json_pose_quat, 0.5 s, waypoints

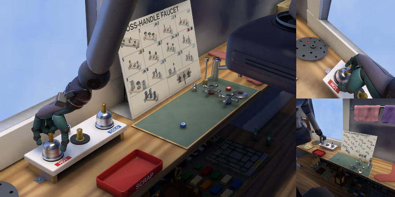R 499 384 88, -5 12 -99, 91 41 1, 38, tips 15 11 124, 15 83 126, 6 44 79, -10 41 63, -21 38 58. Base. Camera -370 872 734, 64 -61 -47, -69 -73 1
{"arm": {"position": [0.499, 0.384, 0.088], "rotation": [0.052, -0.542, -0.838, -0.037], "gripper": 0.038, "thumb": [0.015, 0.011, 0.124], "index": [0.015, 0.083, 0.126], "middle": [0.006, 0.044, 0.079], "ring": [-0.010, 0.041, 0.063], "little": [-0.021, 0.038, 0.058]}, "base": [0.000, 0.000, 0.000]}

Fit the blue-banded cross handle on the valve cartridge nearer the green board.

{"arm": {"position": [0.493, 0.339, 0.145], "rotation": [0.046, -0.576, -0.815, -0.039], "middle": [0.006, 0.044, 0.076], "ring": [-0.010, 0.040, 0.065], "little": [-0.021, 0.039, 0.059]}, "base": [0.000, 0.001, 0.000]}
